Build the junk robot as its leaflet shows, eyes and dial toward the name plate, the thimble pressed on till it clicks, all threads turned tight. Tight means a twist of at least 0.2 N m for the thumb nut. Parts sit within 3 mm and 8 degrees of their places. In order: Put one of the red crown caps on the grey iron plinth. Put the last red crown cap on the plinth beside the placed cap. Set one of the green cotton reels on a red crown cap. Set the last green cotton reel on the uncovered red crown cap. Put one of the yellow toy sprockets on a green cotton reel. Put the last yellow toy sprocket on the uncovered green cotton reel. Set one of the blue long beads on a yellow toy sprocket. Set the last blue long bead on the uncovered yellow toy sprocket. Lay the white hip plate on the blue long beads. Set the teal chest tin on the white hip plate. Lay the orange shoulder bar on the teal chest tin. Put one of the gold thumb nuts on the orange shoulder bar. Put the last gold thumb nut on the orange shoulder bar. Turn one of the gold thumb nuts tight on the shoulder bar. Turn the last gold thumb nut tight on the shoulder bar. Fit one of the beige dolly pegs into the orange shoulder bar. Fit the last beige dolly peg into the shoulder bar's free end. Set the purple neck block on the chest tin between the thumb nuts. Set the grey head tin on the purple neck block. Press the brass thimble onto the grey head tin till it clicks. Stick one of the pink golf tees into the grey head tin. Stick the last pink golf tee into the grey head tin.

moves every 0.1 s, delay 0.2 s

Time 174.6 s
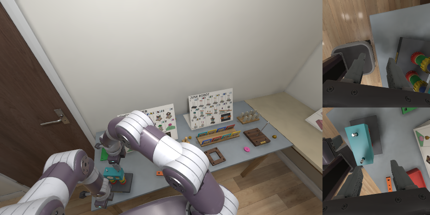C544 R449685335500600500503500600061e487577308 L431721298486599500506500600047e442595288 E483543

R543504530 L552503516500499497500
R543504530 L552504518500499496500
R543505529 L552504520
R543505529 L551503523501499497500
R541505529 L548503524501499497500
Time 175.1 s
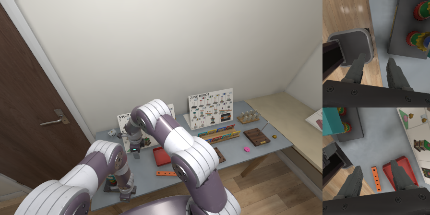C544 R471687352499600500503501600061e499576319 L460723306490599500504501600047e464597298 E483543

R534504524 L539502521
R526503518 L529502516500500498500
R521502515 L525502515
R521502514 L524502515501500498500
R523502516 L525502516
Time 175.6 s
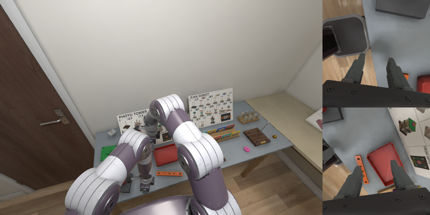C544 R490689366499600500503501600061e510578327 L482725317493600500503500600047e482599308 E483543

R525502517 L528501517500499498500
R526502518 L531501517
R531503523 L537502521500500497500
R537504526 L543503524501500497500
R533504523 L546503526501499498500
